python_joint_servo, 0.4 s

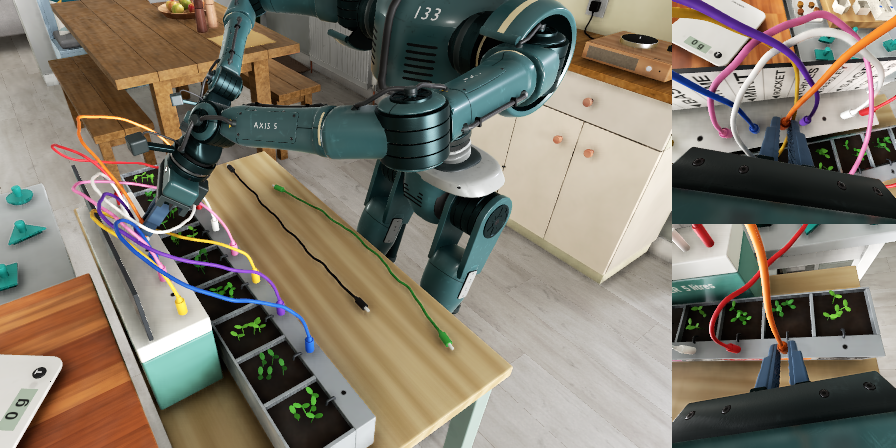R joints 85 70 -114 119 35 -43 67, 481 -284 117, 62 11 -78, 17 -98 0, 12. L joints 89 15 -100 78 60 -53 55, 632 -6 201, 59 -22 -77, -35 -94 0, 12. Torso joints 466. Base. Camera 727 670 673, -45 -65 -61, -82 57 0
right.servo_j([1.491, 1.223, -1.987, 2.085, 0.605, -0.750, 1.165])
right.gripper.move(0.012)
left.servo_j([1.560, 0.270, -1.743, 1.364, 1.039, -0.933, 0.965])
left.gripper.move(0.012)
torso.move(0.466)
base.move(0.000, 0.000, 0.000)

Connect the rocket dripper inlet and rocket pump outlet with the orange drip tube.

right.servo_j([1.495, 1.203, -1.988, 2.061, 0.609, -0.742, 1.171])
right.gripper.move(0.000)
left.servo_j([1.546, 0.264, -1.747, 1.347, 1.028, -0.918, 0.966])
left.gripper.move(0.000)
